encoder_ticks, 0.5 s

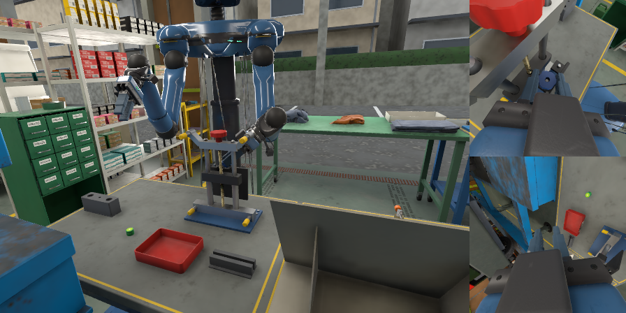R joints 5 30 125 0 -108 90, 621 -263 1122, 73 -6 -68, -68 6 -73, 22. L joints 2 21 96 53 -101 -68, 572 63 940, 13 -77 -62, -99 -12 -5, 34. Torso joints 633. Base. Camera 1414 147 1231, -95 -6 -31, -5 100 -4
2107,2391,3472,2053,814,3072,22,2076,2284,3137,2645,897,1269,34,633,0,0,2048

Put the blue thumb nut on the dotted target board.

2107,2391,3471,2053,815,3072,22,2075,2283,3138,2645,897,1270,49,633,0,0,2048
